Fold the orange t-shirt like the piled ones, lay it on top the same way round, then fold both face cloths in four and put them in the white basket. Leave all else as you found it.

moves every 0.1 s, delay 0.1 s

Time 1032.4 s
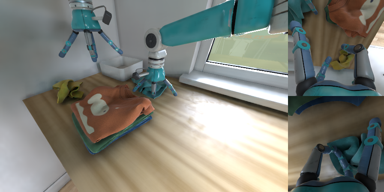C535 R512564348500600500521500598000t500494619i591500613m500503617r409500612e559491296 L457523346501600497530497405039t500526623i593500612m500474623r404500609e406462297 E500535

R500500500t500504498i494500504m500494497r506500504
Rt500502499i494500504m500498499r506500504
Rt500501501m500500501r506500503
R500501500i496500502m500500501r506500503
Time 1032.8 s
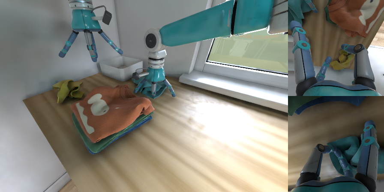C535 R512565348500600500521500598000t500494619i584500618m500503618r415500617e558491296 L457523346501600497530497405039t500526623i593500612m500474623r404500609e406462297 E500535

Rt500502499m500497499r506500503
Rt500503499i497500502m500496498
R501501499t500507496i497500502m500490494
Rt500509495m500487492r503500502
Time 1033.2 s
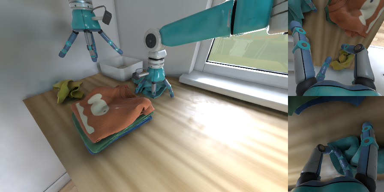C535 R512565348500600500521500598000t500495619i581500620m500503618r421500620e558491296 L457523346501600497530497405039t500526623i593500612m500474623r404500609e406462297 E500535

Rt500512492i499500500m500483487
Rm500482487
Rt500513492i499500500r502500501
Ri498500501
R500501499i497500501
Rt500513491i497500501m500482486
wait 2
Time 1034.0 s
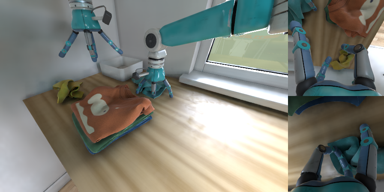C535 R512564348500600500521500598000t500495620i575500622m500503619r424500622e558491296 L457523346501600497530497405039t500526623i593500612m500474623r404500609e406462297 E500535

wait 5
R500498500
R501497499
R501495499
R501493499
R501490498
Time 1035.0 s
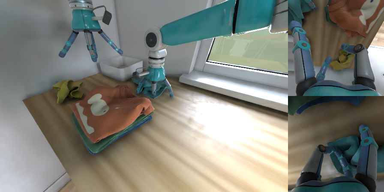C535 R513564348500600500521500598000t500495620i575500622m500503619r424500622e559490296 L457523346501600497530497405039t500526623i593500612m500474623r404500609e406462297 E500535

R502490498
R503490498
R502492497t500499503i521500487m500503504r479500487
R501495498
